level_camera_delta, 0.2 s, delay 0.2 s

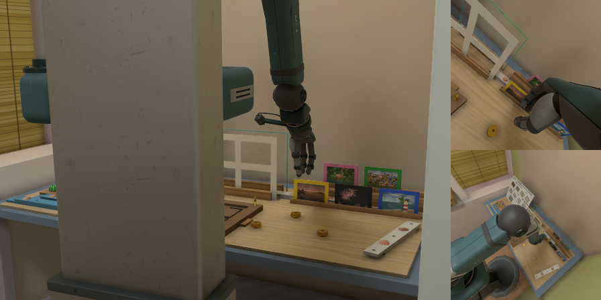R 198 325 1366, 1 100 -1, 51 1 86, 22, tips 15 29 124, 21 65 125, 4 65 125. Base. Camera 1259, 0 19 98, 100 1 0

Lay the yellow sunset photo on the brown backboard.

R539520586500497499501t500500500i500501500m500499500 B500500500
